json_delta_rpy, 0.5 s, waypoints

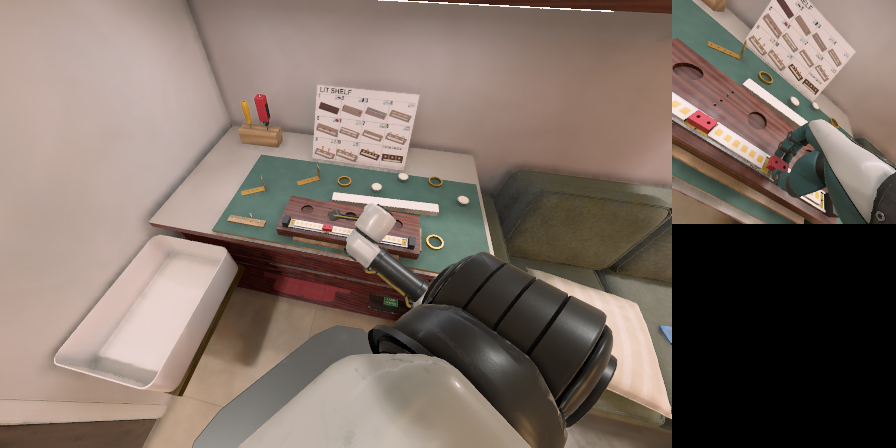R 348 -411 88, 3 -4 -100, 64 -77 5, 14, tips 15 32 124, 24 60 126, 6 61 125, -10 43 56, -22 42 51. Base. Head -38 52. Camera 52 -51 711, 48 -38 -79, -61 -79 0

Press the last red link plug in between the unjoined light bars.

{"arm": {"position": {"x": 1.4, "y": 0.2, "z": -1.9}, "rotation": {"roll": 0.0, "pitch": -0.1, "yaw": 0.0}, "grip": 0.00, "thumb": {"thumb_x": 1.5, "thumb_y": 12.3, "thumb_z": -3.5}, "index": {"index_x": -1.0, "index_y": -5.5, "index_z": -1.8}, "middle": {"middle_x": -0.4, "middle_y": -4.1, "middle_z": -1.3}, "ring": {"ring_x": -0.1, "ring_y": 0.2, "ring_z": -0.1}, "little": {"little_x": 0.4, "little_y": 0.0, "little_z": -0.1}}, "head": {"pan": 0.1, "tilt": 0.0}}
